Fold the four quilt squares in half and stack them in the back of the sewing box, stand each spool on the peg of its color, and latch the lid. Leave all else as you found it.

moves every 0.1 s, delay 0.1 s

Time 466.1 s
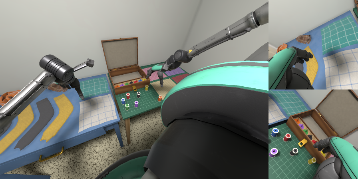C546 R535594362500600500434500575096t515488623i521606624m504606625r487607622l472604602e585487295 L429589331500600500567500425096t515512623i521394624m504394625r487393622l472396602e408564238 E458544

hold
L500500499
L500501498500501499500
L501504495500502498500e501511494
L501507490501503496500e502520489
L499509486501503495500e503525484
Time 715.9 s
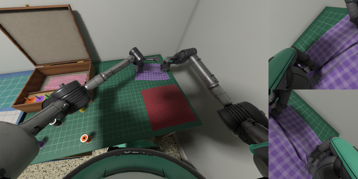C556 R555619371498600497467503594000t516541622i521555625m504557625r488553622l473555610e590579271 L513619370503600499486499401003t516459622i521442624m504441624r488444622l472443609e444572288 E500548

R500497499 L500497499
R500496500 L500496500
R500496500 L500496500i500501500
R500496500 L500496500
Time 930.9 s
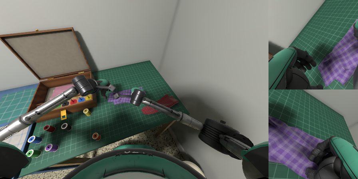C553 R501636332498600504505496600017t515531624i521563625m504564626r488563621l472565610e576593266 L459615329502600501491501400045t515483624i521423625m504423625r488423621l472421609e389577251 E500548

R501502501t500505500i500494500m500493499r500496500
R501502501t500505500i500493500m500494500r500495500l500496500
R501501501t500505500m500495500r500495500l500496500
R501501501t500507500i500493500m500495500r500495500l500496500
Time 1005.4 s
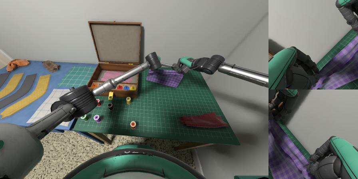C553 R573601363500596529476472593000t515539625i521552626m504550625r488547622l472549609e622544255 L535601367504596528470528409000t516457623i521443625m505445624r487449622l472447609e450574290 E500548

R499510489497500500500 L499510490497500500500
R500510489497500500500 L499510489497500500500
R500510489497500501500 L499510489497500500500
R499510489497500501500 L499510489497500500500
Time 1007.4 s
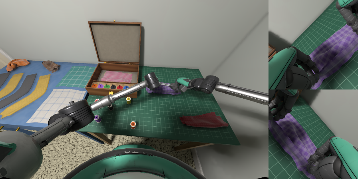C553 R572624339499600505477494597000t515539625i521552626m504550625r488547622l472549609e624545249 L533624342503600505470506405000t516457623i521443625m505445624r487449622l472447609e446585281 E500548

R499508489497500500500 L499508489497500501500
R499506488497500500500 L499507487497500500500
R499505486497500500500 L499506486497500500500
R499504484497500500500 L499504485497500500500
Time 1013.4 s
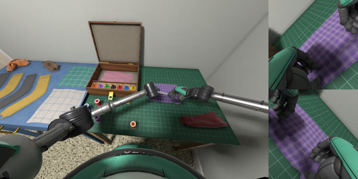C553 R571636332498600500477500597028t515525625i521569626m504568625r487569622l472571609e624547249 L533636337502600500470500404018t516467622i521434624m504433624r487436622l473434609e445588278 E500548

R500502498t500492500i500506500m500507500r500507500l500506500 L499501499t499506502i500497501m500496502r500496501l499496501
R501502497t500485500i500511500m500512500r500512500l501510500 L499501497t499519503i500486502m500485502r500483501l499484501
R501502497t500476499i500516500m500516500r500513500l500516500 L499502496t499530501i500475501m500478501r500477501l499474499
R501502496t500470498i500517500m500517500r500515500l500516499 L498502497t500528500i500474500r500475499l500478497
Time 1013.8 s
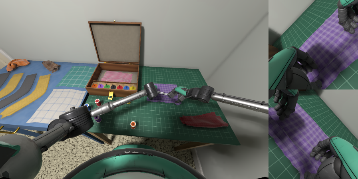C553 R572636331498600500477500597048t515516624i521579626m504580625r487580622l472582610e624547249 L533635336502600500470501405044t515483625i521424626m504423626r487421623l471418611e445589278 E500548

R502502496t500471497i500513500m500513500r500513500l500511498 L498503498t500522498i500477498m500479499l502488497
R502501497t500480497l500505498 L499503498t500509499i500484497m500482499l501495498
R501501498t500501501m500508501l500503499 L499502498t500502500i500497500m499483499
R501501498t500509503m500500501r500499500l500499500 L499502498t500498501i500503501m499487500
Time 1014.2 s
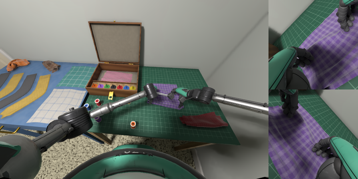C553 R572636330498600500477499597087t515489622i521592626m504590625r487592622l472594607e624547248 L532636334502600500470501405086t515503624i521400624m504404624r487406622l472405607e444589277 E500548

R501501498t500515503i500497500m500497500r500493500l501494502 L499502497i500505501
R501501498500500500500t501518502i500493500m500494500 L499501497t500499500i500503500m500495500l500499500
R501501497t501522500i500490500m500492499 L499502497m500497500
R500501497r500498500l500498500 L499502498m500499500
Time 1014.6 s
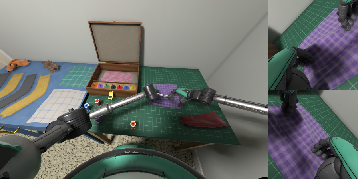C553 R572636329498600500477499597070t515502625i521587626m504587625r487586622l473588609e625546247 L532636333502600500470501405084t515501625i521405625m504399624r487405622l472405607e443590277 E500548

R500502498t500512500m500496500r500496500l500496500 L499501497m500502501
R501502498t501506499i500497499m500495500r500493500l500493500 L499501497m500504501
R501502498t501503499r500493500l500493500 L499501497m500507501
R501502498m500496500r500493500l500494500 L499501497m500509501
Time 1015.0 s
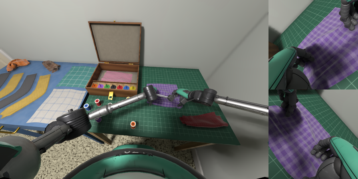C553 R573636327498600500477500597052t515512624i521580625m504579625r487579622l473581609e625546246 L531636332502600500470501404084t515501624i521405625m504397625r487405622l473406607e443590276 E500548

R500501497t500502500i500499501m500496501r500494500l500495500 L499502496m500510501
R500501497t500501500r500495500l500496500 L499502496m500510501
R500501498i500498500m500497500r500496500l500496500 L499502496m500510501
Rm500496500r500497500 Lm500510501
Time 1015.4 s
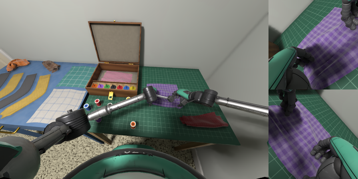C553 R573636326498600500477499597049t515514624i521579626m504577625r487573622l473575609e625545245 L531635331502600500470501404082t515501624i521405625m504402625r487405622l473406607e442591275 E500548

Ri500498500l500498500 Lm500510500
Rm500497500r500498500l500498500
Rt500500501m500497500 Lm500509500
Ri500499500m500497500l500498500
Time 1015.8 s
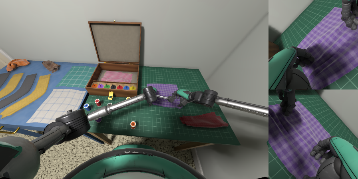C553 R573636326498600501477499597046t515515624i521577626m504575625r487570622l473572609e625545245 L531636331502600500470501404080t515501624i521405625m504406625r487405622l473406607e442591275 E500548

Rt500501500m500497500r500499500
Ri500498500m500497500r500498500l500498500
Rt501501500l500498500
Ri500498500 L500502499m500506501
Rm500497500r500499500
Rr500499500l500499500 L500501499t500494500i500507500m500502500r500505500l500505502
Rt500502500i500499500r500498500 L500500499t500489500i500511500m500501500r500511500
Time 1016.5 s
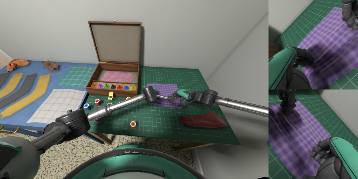C553 R573636326498600500477499597042t515516625i521574626m504572626r487568622l473569609e625545245 L531635331502600500470501404079t515501624i521406625m504407625r487405622l473406607e442591276 E500548

Rl500499500 L501498500t500491501i500505501m500503500r500507500
Ri500499500m500497500l500499500 L501495501t500499500i500502500m500502500r500501500
L501494502500500501500t500498500i500503500m500505500r500502500l500504500
R501502499t501503500i500499500l500499500 L502495503m500505500
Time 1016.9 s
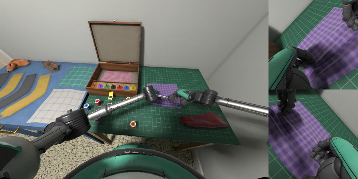C553 R573636326498600501477499597041t514516625i521574626m504571626r487566622l473568609e625545245 L531634331502600500470500404066t515493625i521414626m504409625r487413622l473411609e442590276 E500548

Rm500497499r500499500 L502497505m500505500
Rl500499500 L502499507m500505500
Ri500499500 L503500508501499500500t500488499i500507500r500505500l500504500
Rt500502500m500498500r500499500l500499500 L504500509501498500500t500499500i501500500m500502500r500501500l500499500
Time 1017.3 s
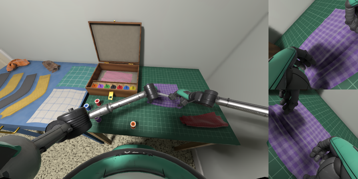C553 R573636326498600500477499597038t515517625i521573626m504569625r487565622l472567609e625545245 L532633333501600500471500404059t515490625i521417625m504415625r487416622l473414609e444589277 E500548

Ri500499500l500499500 L503500508i500498500l500499500
Rt500502500 L502500506500499500500r500498500
Ri500499500m500499500r500499500l500499500 L501501503500499500500
Rt500503500 L501503501
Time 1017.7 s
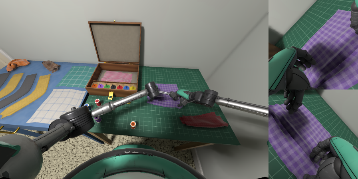C553 R573636326498600500477500597037t515518625i521572626m504568625r487564622l472567609e625545245 L533633336501600500473501404057t515489625i521417625m504416625r487417622l472414609e446589278 E500548

Rl500499500 L500505500
Ri500499500m500499500 L500504500
Rr500499500l500499500 L500503500
Rm500498500
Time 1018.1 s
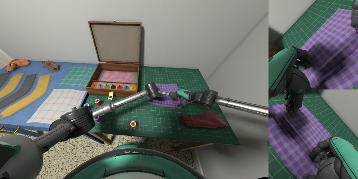C553 R573636326498600500477500597036t515518625i521571626m504567625r487563622l472566609e625545245 L533635336501600501473501404058t515489625i521417625m504416625r487417622l472414609e447589278 E500548

Rt500503500i500499500l500499500
hold
Rt500504500r500499500l500499500
Ri500499500
Rm500499500l500499500 L500501501
Rm500498500r500499500 L500502501
Rt501504500i500499500l500499500 L500502500
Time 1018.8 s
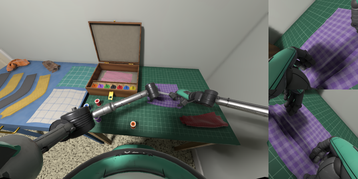C553 R573636326498600500477500597034t514518625i521569625m504565625r488562622l472564609e625545245 L533635336501600501473501404057t515489625i521417625m504417625r487417622l472414609e447589278 E500548

L500503500
Rt501505500r500499500l500499500
Rt501505499i500499500m500498500l500499500 L500502500
Rr500499500
Rt501505499i500499500r500499500l500499500 Lt500501500
hold
Rt500504500
hold
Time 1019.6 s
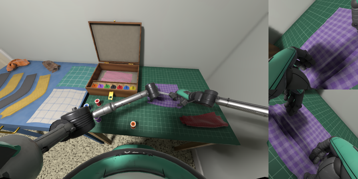C553 R573636326498600500477499597029t515521625i521567625m504563626r488560622l472561609e625545245 L533635336501600501473501404058t515490625i521417625m504417625r487417622l472414609e447589278 E500548

hold
Ri500499500r500499500
Rt500504500l500499500
Rm500498500 Lt500507499i500494500m500493500r500494500l500495500
L499502499t501514499i500489500m500485500r500488500l500491498
Rt500505499i500499500r500499500l500499500 L499502498t501522499i500484500m500477500r500486500l500488496
Rm500498499 L499502498t500515500i500483499m500476499r500488500l500489495
L499502498t500506500i500492499m500479498r500492500
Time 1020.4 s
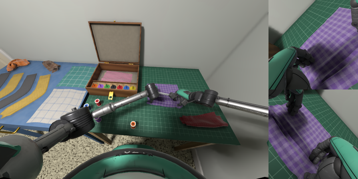C553 R573636326498600500477499597026t515522625i521566625m504562626r488558622l472560609e625545245 L533635336501600501473501404091t516508624i521402626m504402625r487403622l472403606e446589277 E500548

L499502498m500486498
L499501498t500498501m500494499
L499500498t500495501i500506501m500505501r500504500l500501501
L499500497t500488503i500510502m500512502r500505500l500503501
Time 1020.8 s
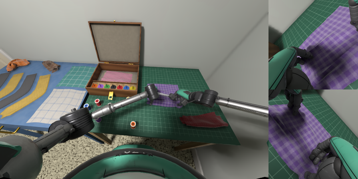C553 R573636326498600500477500597024t515523624i521565625m504561625r488558622l472560609e625545245 L533636334501600501473501404096t515509624i521397625m504386624r487398622l473400605e445590277 E500548

Lt500487503i500509502m500512502
L499501498t500493502i500505501m500507501
L499502498t500498500i500501500r500502500
L499502497t500502499m500501500l500500501
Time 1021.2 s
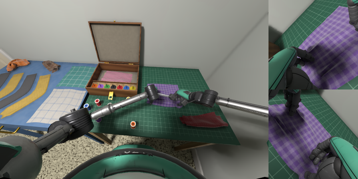C553 R573636326498600500477500597024t515524624i521565625m504561625r488558622l472560609e625545245 L532635334501600501473501404084t515500626i521405626m504396625r487402622l473403606e445590276 E500548

L499502497t500504499i500499499
L499502497m500502500r500501500l500501501
L499502497t500509498i500493499m500502500r500493500l500495498
Lt500509498i500496500
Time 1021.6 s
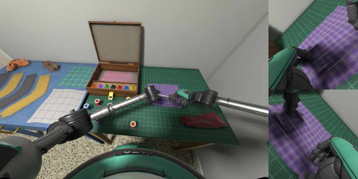C553 R573636326498600500477500597024t515523624i521565625m504561625r488558622l472560609e625545245 L532636332501600501473501404088t515503625i521404625m504395625r487404622l472403606e444591276 E500548

Lt500508498i500496500m500503501
L500501499t500503499i500498500m500504501
Lt500499500m500505501
hold
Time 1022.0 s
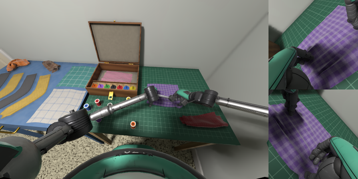C553 R573636326498600500477500597024t515523624i521565625m504561625r488558622l472560609e625545245 L532636332501600501473501404096t515510624i521398625m504395625r487397622l473400604e444591276 E500548

Lm500506500
hold
R500500501t500501500i500502500m500503501r500503501l500503501 L500499500t500492500i500506500m500507500r500504500l500504502
R500497502t500491501i501513501m499515502r499516502l499512502 L500496501t500492501m500507501
R501493504500501500500t500480501i500524501m500523502r500530501l500526500 L500492503499499499500i500505500m500506501l500504502
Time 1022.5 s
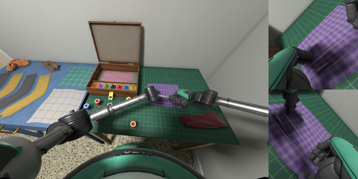C553 R573636326498600500477500597026t515523624i521566626m504562625r488560622l472562610e625545245 L532635332501600501473501404089t515505624i521401626m504401625r487399622l473402605e444591276 E500548

R501489504499502500500t500477500i500525500m500525500r500532499l499529497 L500488505498499499500t500497500i500499500m500501500r500505500l500503501
R500489505499502500500l501518497 L500489506498500500500t500493501i500502501m500501500r500507500l500503501
R500493507499502500500i500507499m500512498l502508498 L500494507498500500500t500499500i500502500m500502500r500500499l499499500
R501498511m500506499l502504499 L500497510t500496500m500502500r500500499
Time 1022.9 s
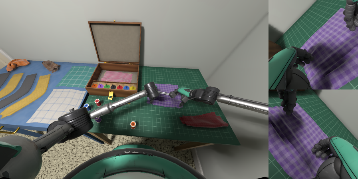C553 R573632328498600499479501598075t515501625i521593626m504589626r487593622l471591608e625545245 L532631334502600498473499404079t515498625i521404626m504404625r487406622l473406607e445589277 E500548

R502500514499501500500l501504498 L499499513499500500500t500492500i500504500m500503500r500499500
R502500516499501500500l500503499 L499500515t500503500i500500499m500501500
R503499518 L499500516499500500500
R503499519500501500500 L500499516i500498500m500499500
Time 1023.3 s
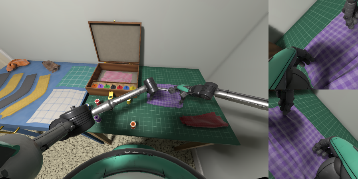C553 R574632334498600497481502598080t515499625i521594626m504594625r487595622l473594607e624546250 L532631339502600496474497404075t515496625i521407625m504407625r487405622l472404607e447587279 E500548

R503499519499501500500 L500499517
R503500519499501500500 L500500517499500500500
R503500519 L500500516
R503500518500501500500 L499500515
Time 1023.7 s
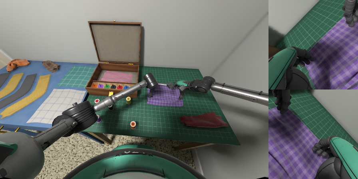C553 R575632342498600496482504598080t515499625i521594626m504594625r487595622l473596607e621548255 L532631347501600495474495404080t515501625i521405626m504406625r487405622l472404607e450584282 E500548

R503500516499501500500 L499500514500500499500
R503502513 L500502511
R502506510 L500506508500500500500
R501508507 L500508507e503495504
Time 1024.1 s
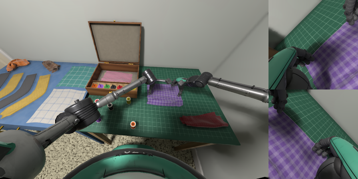C553 R577633349497600495483505598080t515499625i521594626m504594625r487595622l473596607e619550259 L532632352502600494473495404080t515501625i521405626m504406625r487405622l472404607e453582283 E500548

R501508504 L501506505e501494505
R500505502 L501504503e500495504
Le500498501
R501500500 Lr500502500
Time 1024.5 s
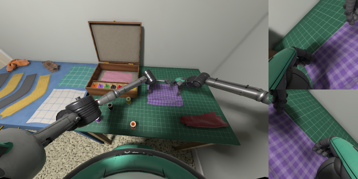C553 R577635351497600495483505598080t515499625i521594626m504594625r487595622l473596607e618551261 L532635354502600494473495404080t515501625i521405626m504406625r487405622l472404607e453581285 E500548

Rm500501500 Lt500496500i500502500m500502500r500506500l501505502
Lt500491501i500505501m500503500
Lt500489501i500506501m500504500
R500500500 Lt500494500i500504500r500503500l500503501
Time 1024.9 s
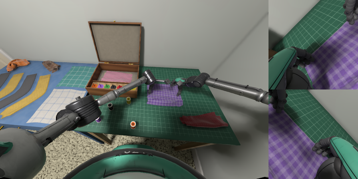C553 R577635351497600495483504598080t515499625i521594626m504594625r487595622l473596607e618551261 L532635354502600495473495404075t515497625i521407626m504407625r488410622l473407608e453581285 E500548

Lt500500499i500501499
Lm500502500r500503500l500503501
Rm499502500 Li500501500m500503500r500504500l500504500
Lm500504500r500504500l500504500
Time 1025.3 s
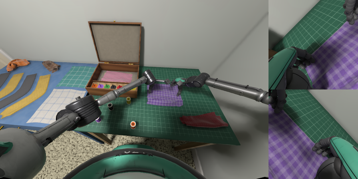C553 R577635351497600495483504598080t515499625i521594626m504594625r487595622l473596607e618551261 L532635354502600495473495404067t515493625i521411625m504410625r488413622l473411609e453581285 E500548

Lr500504500l500503500
hold
R500501501 Ll500501500
L500500500
R500501500 L500501500
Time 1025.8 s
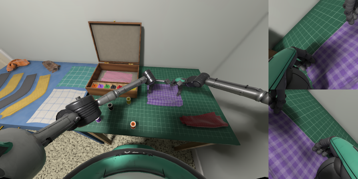C553 R577636351497600495483504598080t515499625i521594626m504594625r487595622l473596607e618551261 L532635354502600495473495404065t515493625i521412626m504413625r488418622l473416609e453581285 E500548

L500502500
R500502500
hold
L500502500
Rm500502501
Lt500501500
R501502502 L500502503
R501502504 L500502505
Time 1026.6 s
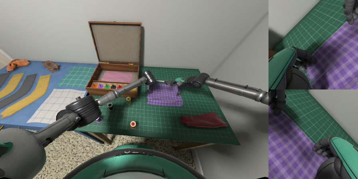C553 R577636351497600496483504599080t515499625i521594626m504594625r487595622l473596607e618551261 L532635355502600495473496404065t515493625i521413626m504414625r488418622l473416609e453581285 E500548

R501502504m500504500 L500502506r500501500
R501502505m500505500 L500502507i500499500m500499501l500501500
R500502506m500506500 L499502508t500499500
R500502506 L499502508t500501500i500497500m500496501r500493500l500498500
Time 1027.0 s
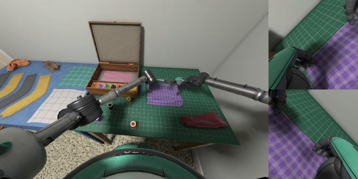C553 R577636353497600496483504599079t515499625i521594626m504592625r487595622l473596607e617552263 L532635357502600495473496404063t515494625i521415626m504417625r488418622l473417609e455579286 E500548

R500502505m500507500 L500502507t500506500i500490499m499488500r500487500l500490499
R500502505 L500502507t500507500i500488499m499485500l500490498
R501502505m499507500 L500502507i500489499m499485500
R501502505 L499503507m500487500l500497499
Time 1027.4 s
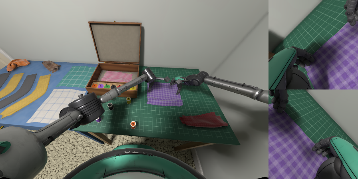C553 R577636355498600496483504599080t515499625i521594626m505594625r487595622l473596607e617552264 L532635360502600495473496404077t515499625i521405625m504409625r488406622l473407608e457578286 E500548

R500502505 L499502507i500499500l500498499
R500502505m499506501 L499502507i500502500l500498499
R500502506 L500503507i500503500m499493500
R500502505 L500502507i500503500m499495500l500500501
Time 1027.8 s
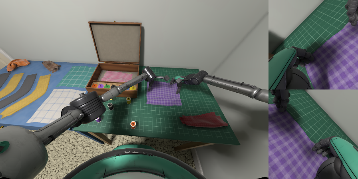C553 R577636357497600496483504599080t515499625i521594626m504595625r487595622l473596607e616552265 L533635362502600495473496404082t515501625i521404625m504403625r488406622l472404607e459577287 E500548

R500503505m500505500 L500502508m499495500
R501503505 L500502508m500496500l500500501
R501503505 L499502507m500497500
R500502505 L499502507
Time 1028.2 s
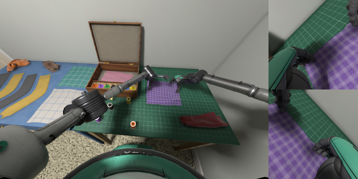C553 R578636358497600496483504599080t515499625i521594626m504594625r487595622l473596607e615553266 L533635365502600495473496404082t515501625i521406625m504402625r488406622l472405607e461575288 E500548

R500502505 L500503507m499498501
R500502505 L500502506m499499501
hold
hold
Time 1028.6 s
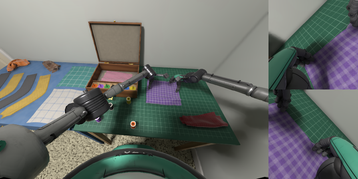C553 R578636360497600496483504599080t515499625i521594626m504595625r487595622l473596607e614553267 L533635367502600495473496404080t515501625i521406625m504406625r488406622l472405606e463574288 E500548

hold
R500499500500500500500t500504500i500497500m500497500r500496500l500496502 L499500501t500496500i500506500m500503500r500504500l500511503
R500496500t500509500i500491500m500490500r500490500l500491502 L499496501t500491500i500511500m500509500r500509500e496497503
R500491499501500500500t500511500i500489500r500489500l500489502 L499491500501500500500t500489500i500506500m500512500r500511500e492497505
R500487497t500502500i500501500m500498500r500497500l500496501 L499487497t500496500i500506500m500505500r500505500e489497504
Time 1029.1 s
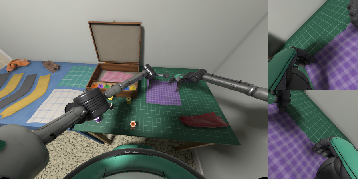C553 R577634359497600496483504599068t515505625i521588626m504589625r487588622l473589609e615552265 L532634366501600495473496404067t515495625i521414625m504412626r488412622l472414609e461573289 E500548

R499485495501501499500t501510500i500496500m500498500r500497500l500498500 L499486495501500500500t500497500i500504500m500504500r500504500e488496505
R499486493t501500500i500498500m500497500r500498500 L500486493501501500500t500501500i500501500m500501500r500504500l500502500e487494507
R498488492500501500500t500503500i500497500m500495500 L501487492500502500500t500491499i500504500m500504499r500502500l501500500e486493507
R498488491t500501500m500499500 L501487491499502500500t499499500i500501501m500501500e487492507
